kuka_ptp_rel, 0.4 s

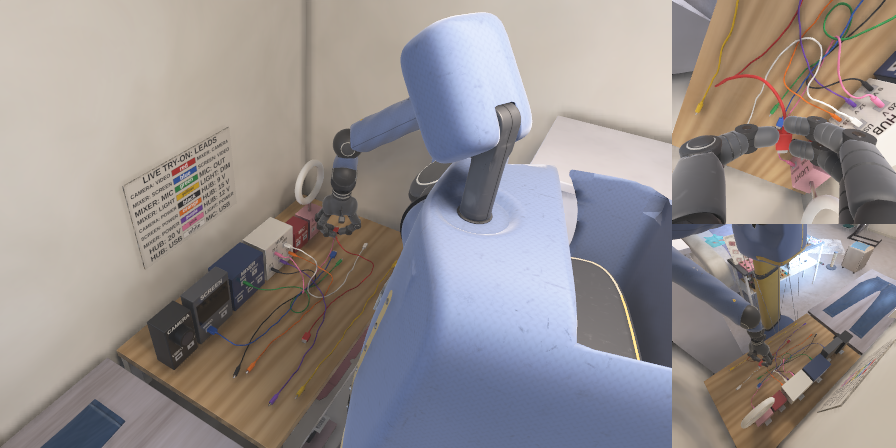R joints 53 99 -86 115 -55 -17 87, 413 -742 189, 9 -14 -99, 96 28 5, 8, tips 0 -17 159, 15 9 162, -15 17 161. Torso joints 915. Base. Camera 96 514 1234, 19 -76 -61, -96 -28 4

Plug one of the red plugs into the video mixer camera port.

PTP_REL {A1 -0.71, A2 -4.67, A3 2.15, A4 4.46, A5 0.52, A6 -4.65, A7 -7.60}
GRIP(0.0)
